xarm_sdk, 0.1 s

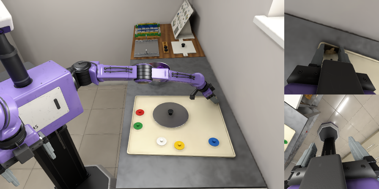R 401 -137 369, 0 0 -100, 0 -100 0, 94. L 516 821 25, 43 47 -77, 74 -67 0, 42. Base. Camera 840 -132 857, -54 54 -64, 74 67 -6
right.set_servo_cartesian([401.2, -137.1, 369.5, -180.0, 0.0, 0.0])
right.set_gripper_position(850)
left.set_servo_cartesian([516.3, 820.8, 24.7, 179.9, -40.0, 47.7])
left.set_gripper_position(377)
base.move(0.0, 0.0, 0.0)

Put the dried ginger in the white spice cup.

right.set_servo_cartesian([401.2, -137.0, 369.5, -180.0, 0.0, 0.0])
left.set_servo_cartesian([515.3, 819.6, 23.7, 179.9, -40.0, 47.7])
left.set_gripper_position(350)
base.move(0.0, -0.1, 0.0)
